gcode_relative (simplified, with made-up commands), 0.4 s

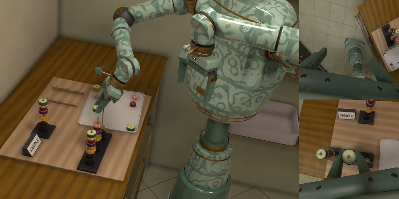R 451 -240 226, 45 -21 -87, -43 -90 0, 32. L 410 211 560, 0 0 -100, 0 -100 0, 110. Base. Camera 1271 1033 1254, -54 -64 -54, -80 58 12

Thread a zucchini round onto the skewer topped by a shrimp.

T1 G91 G1 X5.5 Y15.4 Z-2.5 A0.1 B-0.3 C-0.7 S27.1
